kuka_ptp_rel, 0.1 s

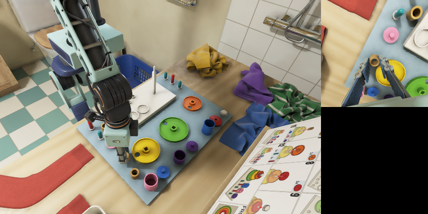R joints 34 46 19 90 -19 48 -52, 546 -190 52, -1 0 -100, -71 71 1, 26. Torso joints 364. Base. Camera 839 -351 634, -46 50 -74, 70 71 4

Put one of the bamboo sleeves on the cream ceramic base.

PTP_REL {A1 -0.28, A2 -2.82, A3 0.50, A4 2.31, A5 0.67, A6 0.44, A7 0.74}
GRIP(0.0)
